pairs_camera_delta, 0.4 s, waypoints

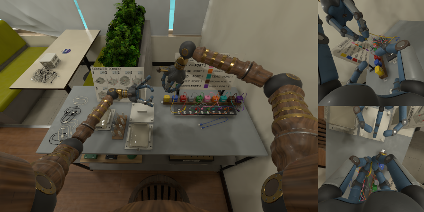R 56 -111 832, -30 58 75, 51 -57 64, 2, tips 0 -10 178, 14 1 177, -1 12 178, -13 -1 179. L -39 -86 876, 100 -1 0, 0 81 -59, 40, tips 0 30 162, 148 0 155, 0 -30 163, -145 0 158. Base. Head 0 54. Camera 886, 0 -58 -81

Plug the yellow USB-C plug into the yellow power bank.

R: position x=+37 y=+27 z=+64 rotation rx=-3.5 ry=-4.4 rz=-7.3 grip=-2 thumb thumb_x=+0 thumb_y=+8 thumb_z=-4 index index_x=-10 index_y=-1 index_z=-5 middle middle_x=+1 middle_y=-12 middle_z=-6 ring ring_x=+12 ring_y=+1 ring_z=-7 | L: position x=-61 y=+4 z=+18 rotation rx=+0.0 ry=+0.1 rz=+0.4 grip=+1 thumb thumb_x=+0 thumb_y=+0 thumb_z=+0 index index_x=-2 index_y=+0 index_z=+2 middle middle_x=+0 middle_y=+0 middle_z=+0 ring ring_x=+0 ring_y=+0 ring_z=+1 | base forward=+0 left=+0 turn_left=+0.0 | head pan=+0.0 tilt=+0.1
